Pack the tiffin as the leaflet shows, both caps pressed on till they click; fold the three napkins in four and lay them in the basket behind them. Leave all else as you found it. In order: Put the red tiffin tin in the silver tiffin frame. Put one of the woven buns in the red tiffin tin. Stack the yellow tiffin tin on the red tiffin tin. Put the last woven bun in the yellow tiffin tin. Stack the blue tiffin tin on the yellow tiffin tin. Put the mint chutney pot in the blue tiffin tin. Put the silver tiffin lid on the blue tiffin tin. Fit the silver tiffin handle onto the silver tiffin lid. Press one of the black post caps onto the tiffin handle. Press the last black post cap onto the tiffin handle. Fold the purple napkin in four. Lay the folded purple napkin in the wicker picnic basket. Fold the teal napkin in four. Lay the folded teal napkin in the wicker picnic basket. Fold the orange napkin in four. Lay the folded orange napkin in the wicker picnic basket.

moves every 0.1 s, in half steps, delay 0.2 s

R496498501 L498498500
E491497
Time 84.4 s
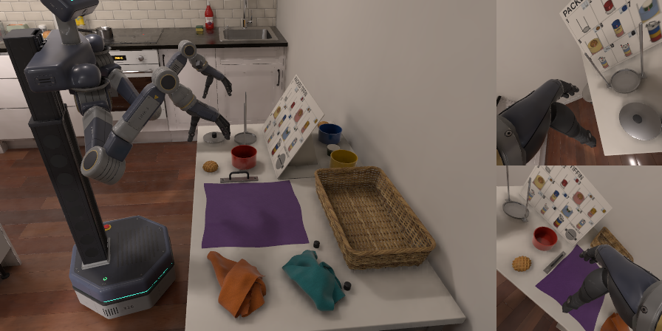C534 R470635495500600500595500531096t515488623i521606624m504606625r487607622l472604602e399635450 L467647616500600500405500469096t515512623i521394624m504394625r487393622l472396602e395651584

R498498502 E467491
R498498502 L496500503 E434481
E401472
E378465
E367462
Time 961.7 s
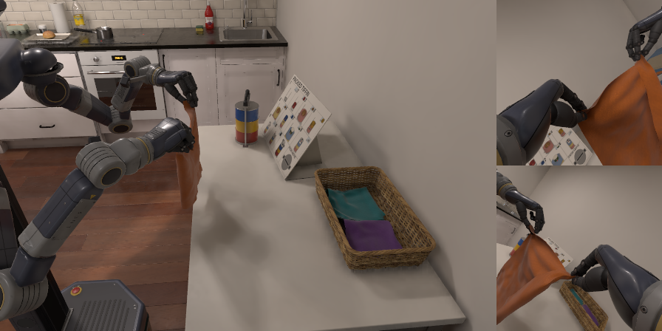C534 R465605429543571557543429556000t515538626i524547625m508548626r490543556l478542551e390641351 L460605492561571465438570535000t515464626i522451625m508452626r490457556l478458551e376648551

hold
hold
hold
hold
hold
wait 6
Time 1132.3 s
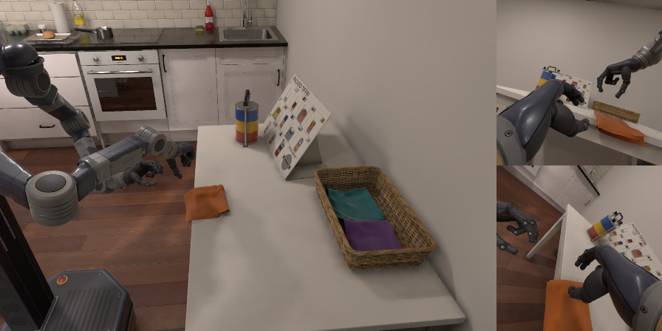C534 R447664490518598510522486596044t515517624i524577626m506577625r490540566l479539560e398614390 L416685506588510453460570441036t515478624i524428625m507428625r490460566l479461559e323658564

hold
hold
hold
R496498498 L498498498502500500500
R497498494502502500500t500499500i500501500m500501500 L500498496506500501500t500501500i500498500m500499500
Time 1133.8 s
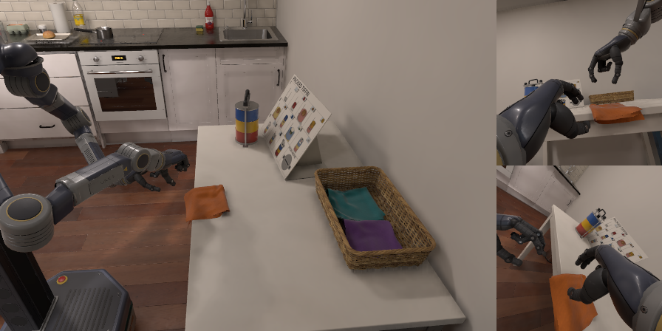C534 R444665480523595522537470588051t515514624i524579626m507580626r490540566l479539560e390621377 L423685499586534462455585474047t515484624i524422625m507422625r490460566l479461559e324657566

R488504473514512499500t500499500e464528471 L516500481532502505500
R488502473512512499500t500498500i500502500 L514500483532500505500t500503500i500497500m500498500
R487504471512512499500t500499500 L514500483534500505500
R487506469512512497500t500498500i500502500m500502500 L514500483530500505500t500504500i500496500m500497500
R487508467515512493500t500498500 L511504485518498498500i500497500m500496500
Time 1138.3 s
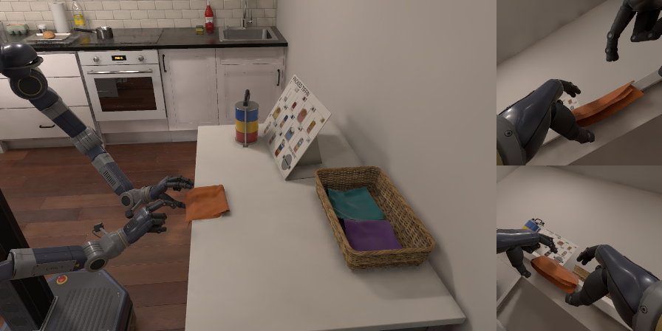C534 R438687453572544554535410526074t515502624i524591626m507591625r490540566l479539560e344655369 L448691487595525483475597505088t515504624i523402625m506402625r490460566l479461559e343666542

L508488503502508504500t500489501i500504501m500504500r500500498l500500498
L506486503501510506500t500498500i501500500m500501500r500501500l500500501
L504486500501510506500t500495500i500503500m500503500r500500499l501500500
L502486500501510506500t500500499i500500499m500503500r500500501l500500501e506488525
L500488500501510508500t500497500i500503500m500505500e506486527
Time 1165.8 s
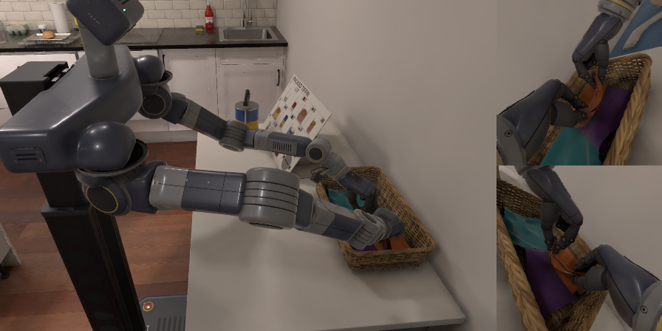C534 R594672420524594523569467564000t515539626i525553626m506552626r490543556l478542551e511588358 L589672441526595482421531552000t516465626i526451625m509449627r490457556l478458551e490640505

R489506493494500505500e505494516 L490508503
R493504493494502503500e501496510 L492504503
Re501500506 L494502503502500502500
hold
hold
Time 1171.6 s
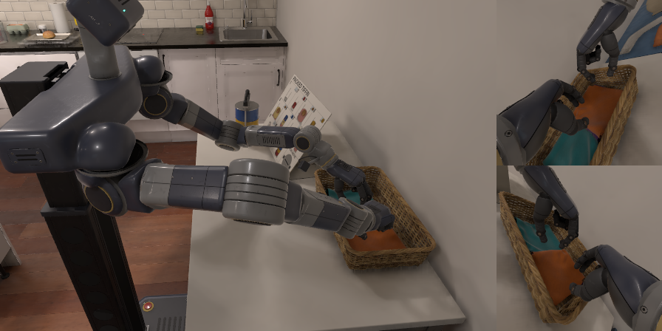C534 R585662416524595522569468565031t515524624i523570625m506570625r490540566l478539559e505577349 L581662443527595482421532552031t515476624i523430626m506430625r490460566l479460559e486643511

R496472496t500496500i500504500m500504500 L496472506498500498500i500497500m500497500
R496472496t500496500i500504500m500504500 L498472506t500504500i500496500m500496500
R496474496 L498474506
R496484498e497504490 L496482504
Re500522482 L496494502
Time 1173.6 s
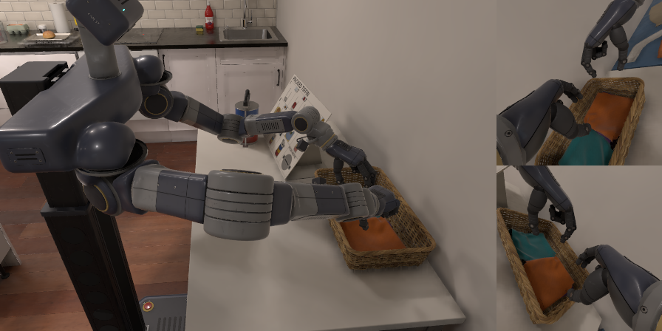C534 R583648414526594523569465564055t515512624i523582625m506582625r490540566l478539559e499576339 L580648446529594481422535551056t515489624i524418626m506418625r490460566l479460559e487638514

R496482498 L496484506500500498500
R494482498e495504492 L496482506
R494490498500500498500e499512492 L496490504
Re501518492
R498496500t500497500i500503500m500503500 L498496502498500500500t500502500i500497500m500497500
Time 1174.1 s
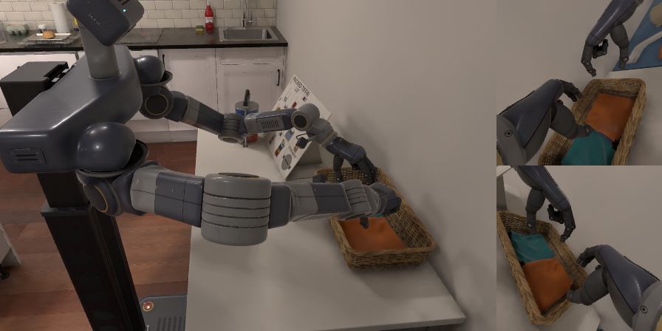C534 R583645413526594524569465564061t515509624i523585625m506585625r490540566l478539559e498576337 L580645447530593481422536551061t515491624i524415626m506415625r490460566l479460559e488638515

R498486498e499508494 L498486506
R496480496m500502500e495506492 L495480508m500498500
R494488498e497512492 L496486504500500498500
Re501518494
R498496500t500497500i500502500m500503500 L498498502t500503500i500497500m500497500
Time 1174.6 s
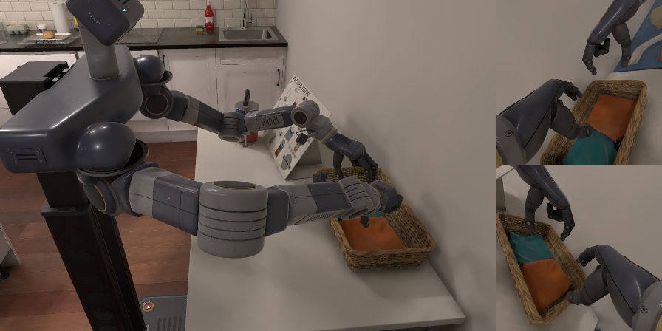C534 R583643412526593524568464564066t515506624i524588625m506588625r490540566l478539559e496578335 L579643448530593480422536551066t515493624i524412626m506413625r490460566l479460559e488637516

R498488496502500498500 L496490504
R497480494t500496500i500503500m500503500 L495480508498500498500t500504500i500497500m500496500
R494480496m500502500 L495480508m500498500
R494484498i500502500m500502500 L495484508t500503500i500498500m500498500
R496490498e499510494 L496490506
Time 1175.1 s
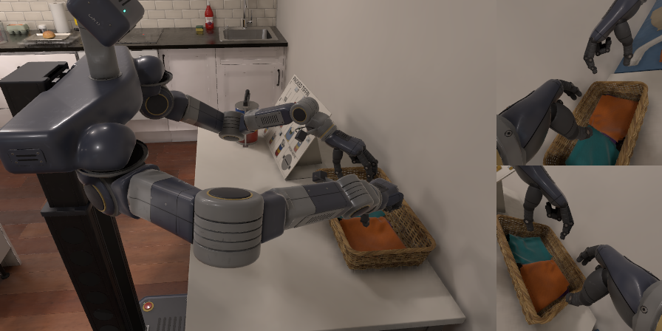C534 R583640411527593525568463563072t515503624i524590625m507590625r490540566l478539559e495579333 L579640448531593480422537551072t515496625i524410626m506410625r490460566l479460559e488637516

R498494498e501514494 L498494504
R498496500
hold
L496498500
hold
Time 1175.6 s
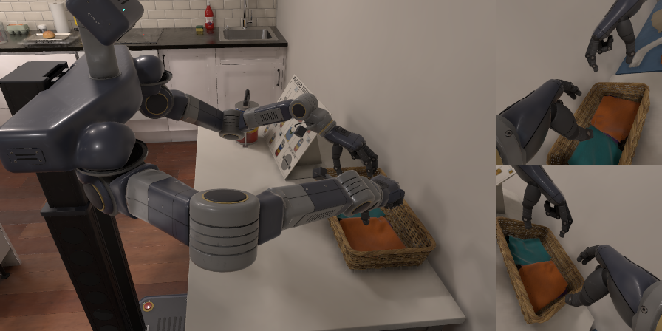C534 R583638411527593525568463563075t515502624i524592625m507592625r490540566l478539559e494579332 L579638450531593479422538551076t514499625i524408626m506408625r490460566l479460559e488636517

Rt500499500i500501500m500501500
R496498500502500498500 L496498502
R494496499e499514494 L494496501500500498500
Re499516494
Re502522496
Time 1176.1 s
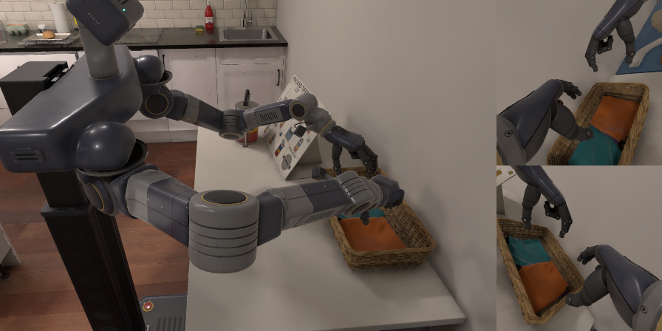C534 R582638410528592526568462563077t515501624i524592625m507593625r490540566l478539559e494580331 L578638450531593479422538551076t514499625i524408626m506408625r490460566l479460559e488636517

R496498502t500498500i500502500m500501500e501522494 L496498502t501502500i500498500m500498500
R492496499500502498500e497510494 L492496501498500500500
R486492497e493496493 L486494501498500498500
R488492497502500498500e495510492 L486494501498500498500
R492496501e497536488
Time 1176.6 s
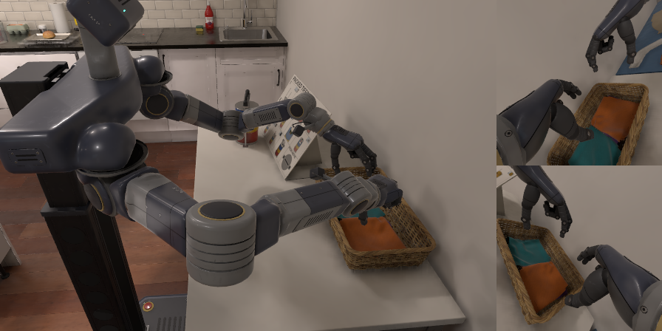C534 R581637411528592526568461563079t514499624i524594625m507594625r490540566l478539559e493583329 L578637450532592479423538550079t515500625i524406626m507406625r490460566l479460559e487636517

Re503558490 L498498502
Re499562490
Re502564496
Re502570500 Le500500498
Re503574506
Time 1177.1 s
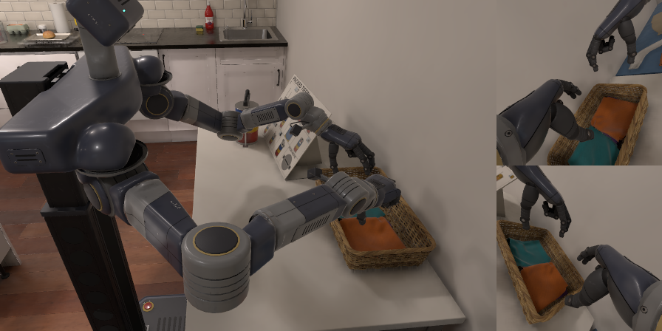C534 R580637410529592527568460562080t514499624i524594625m507594625r490540566l478539559e492592326 L576637450533592478423539550080t515501624i524406626m507406625r490460566l479460559e486637518

Re501576510 Le502496502
R498498502e501578516
Re502574522
Re502572528
Re501570534
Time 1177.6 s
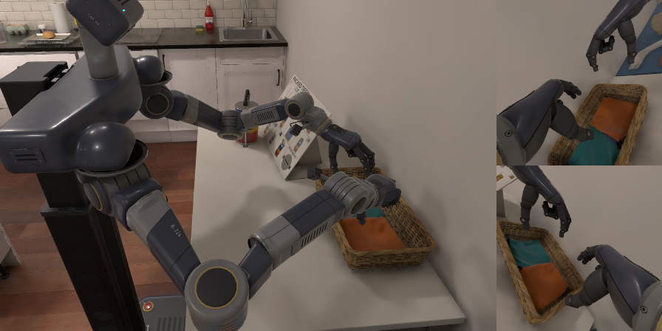C534 R580637410529592527568460562080t514499624i524594625m507594625r490540566l478539559e491612327 L576637450533592478423539550080t515501624i524406626m507406625r490460566l479460559e486637518

Re503566538
Re502562542
Re502558546
Re504552550
Re503548554
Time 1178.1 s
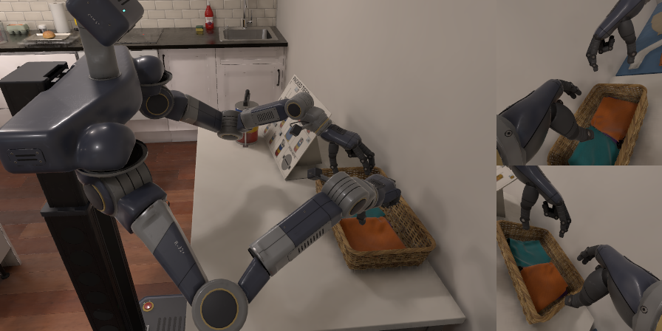C534 R580637410529592527568460562080t514499624i524594625m507594625r490540566l478539559e491630336 L576637450533592478423539550080t515501624i524406626m507406625r490460566l479460559e486637518

Re503542556
Re503538556
Re503532556
Re503528558
Re503524558 L498498500
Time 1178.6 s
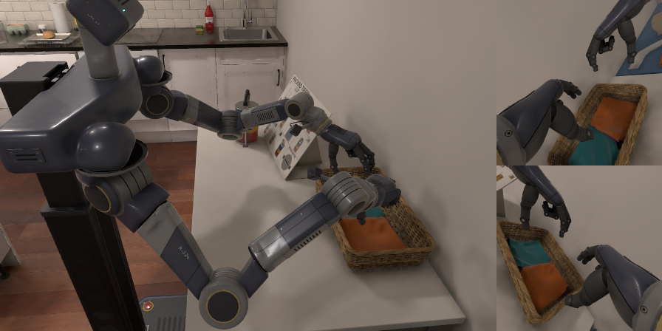C534 R580637410529592527568460562080t514499624i524594625m507594625r490540566l478539559e491643351 L576637450533592478423539550080t515501624i524406626m507406625r490460566l479460559e486637518

R492496499500502498500t501498500i500503500m500503500e500520552 L494496499500500498500t500502500i500497500m500497500
R482490497502502496500e493518534 L482490500498498496500
R474486494502502494500t500496500i500504500m500505500 L474486504497498494500t500505500i500496500m500495500
R472484494502502494500t500497500i500503500 L472484504497498494500i500497500
R472484494504502496500t500495500i500504500m500505500 L472484502496498496500t500505500i500496500m500495500
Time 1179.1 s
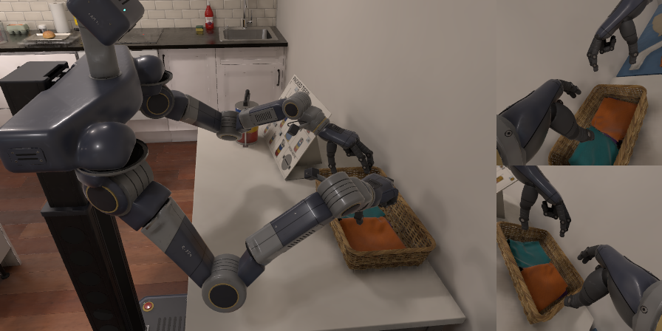C534 R578636410531591528567458561085t515497624i524597625m507596625r490540566l478539559e491650364 L574636450535591478423541549085t515503624i524403626m507403625r490460566l479460559e485637519

R475484492504502496500t500497500 L474486502496498496500m500497500
R474486494504500494500t500496499i500504500m500505500 L474486502497500494500t500504499i500496499m500496500
R472484494504500494500 L472486502497500494500
R474486494504502496500t500497499i500503499m500503500 L474486502496498496500t500503499i500497499m500496500
R478488496504502496500 L478488502498498496500
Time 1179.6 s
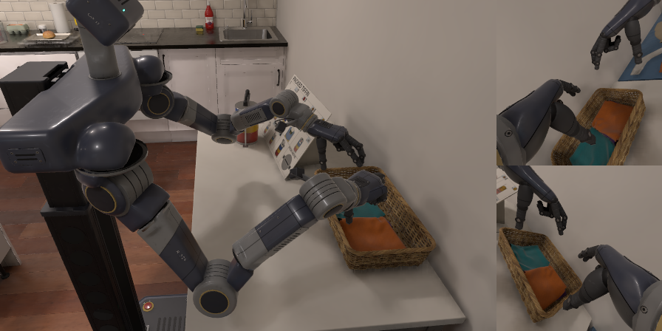C534 R571632408536588531566453558096t515491624i524604625m507603625r490540566l478539559e486654364 L568631451540588475425547547096t515509624i524397625m507397625r490460566l479460559e481642520

R482492496m500502500 L484490501i500498500
R488494497502500498500t500499500 L490494501498500498500t500501500
R494496499 L494496499
L496498500
hold
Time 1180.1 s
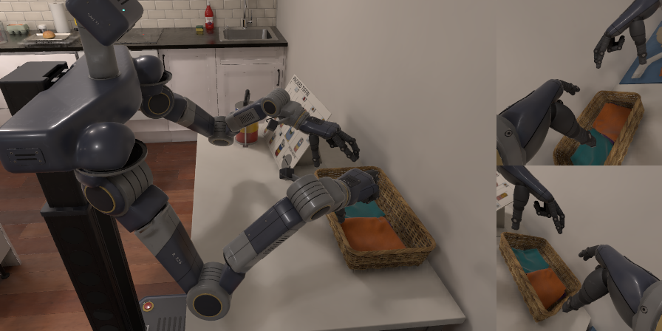C534 R567629407538586533566449556096t515488623i524605624m507606625r490540566l478539559e483657364 L564629451543586474426551545096t515512623i524395625m507394625r490460566l479460559e478644521

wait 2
B495501500
B485502500
B474504500
B464506500
B455508500
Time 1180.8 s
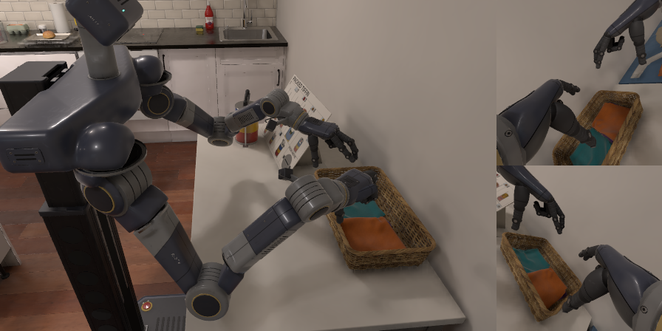C534 R566630407538586533566450556096t515488623i524605624m507606625r490540566l478539559e480657364 L562630451543587474426550545096t515512623i524396625m507394625r490460566l479460559e475644521

B447509500
L498500502 B441510500
B437510500
B436510500
B436510500
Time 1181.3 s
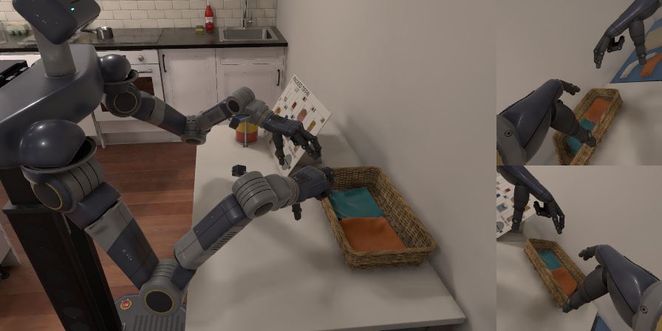C534 R539629409538586533566449556096t515488623i524605624m507606625r490540566l478539559e454657366 L535629453543586474426551545096t515512623i524396625m507394625r490460566l479460559e449644524

B438510500
B442510500
B448509500
B456508499
B465506499
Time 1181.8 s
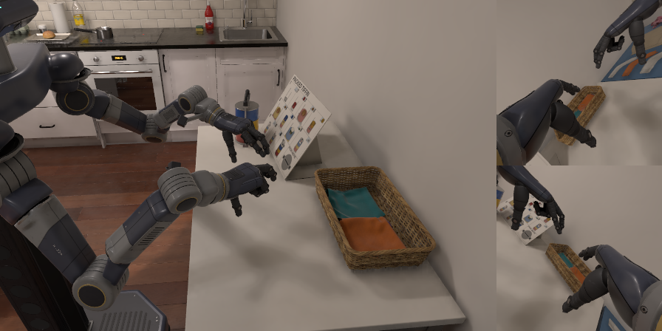C534 R504629412538586533565449556096t515488623i524605624m507606625r490540566l478539559e420657369 L500629456543586474426551545096t515512623i524396625m507394625r490460566l479460559e415644526

B476504500
B487502501
hold
hold
hold
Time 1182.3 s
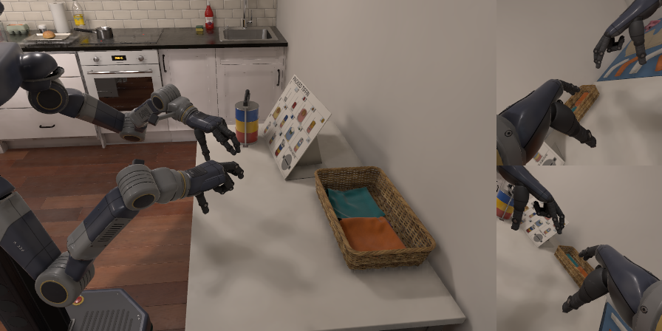C534 R486629414539586533565449556096t515488623i524605624m507606625r490540566l478539559e403656370 L482629458543586474426551545096t515512623i524396625m507394625r490460566l479460559e398644528

hold
hold
hold
hold
hold
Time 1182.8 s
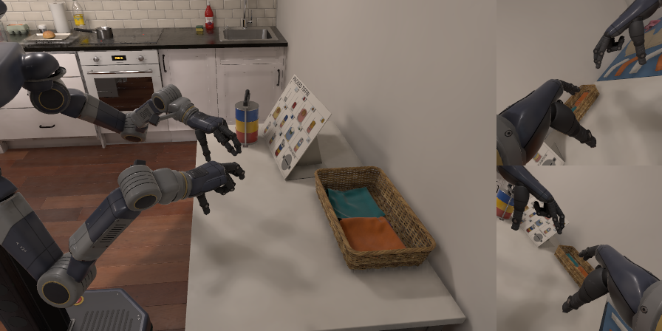C534 R487629414538586533565449556096t515488623i524605624m507606625r490540566l478539559e403657370 L483629457543586474426551545096t515512623i524396625m507394625r490460566l479460559e398644528

hold
hold
hold
hold
hold
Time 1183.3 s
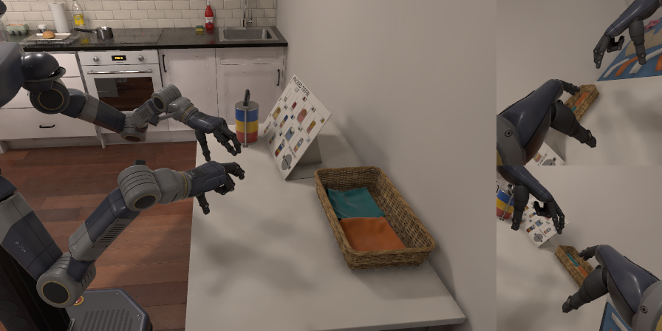C534 R487629414538586533566449556096t515488623i524605624m507606625r490540566l478539559e403657370 L483629458543586474426551545096t515512623i524396625m507394625r490460566l479460559e398644528

hold
hold
hold
hold
hold
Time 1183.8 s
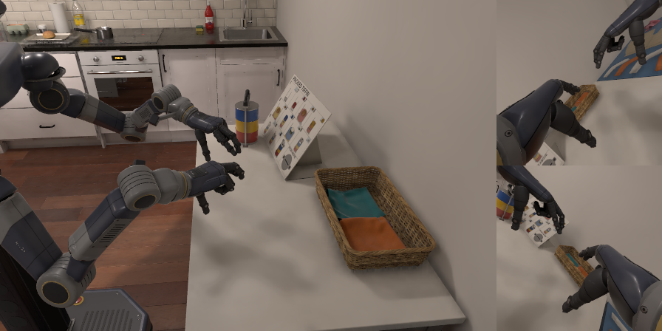C534 R487629414538586533566449556096t515488623i524605624m507606625r490540566l478539559e403657370 L483629458543586474426551545096t515512623i524396625m507394625r490460566l479460559e398644528

hold
hold
hold
hold
hold
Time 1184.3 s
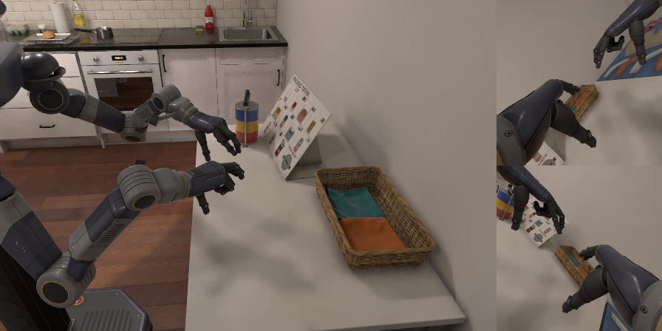C534 R487629414538586533566449556096t515488623i524605624m507606625r490540566l478539559e403657370 L483629458543586474426551545096t515512623i524396625m507394625r490460566l479460559e398644528

done
